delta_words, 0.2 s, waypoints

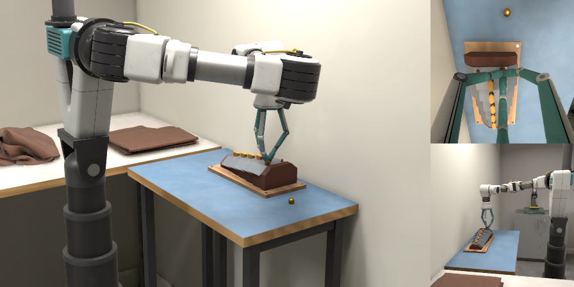R 146 536 1679, 0 100 0, -100 0 -6, 0, tips 0 -5 199, 7 4 199, -4 4 200. Camera 1486, 0 28 96, 100 1 0

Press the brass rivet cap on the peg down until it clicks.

R down 1 near 1 tipaway 0t500508497i489494496m511491495
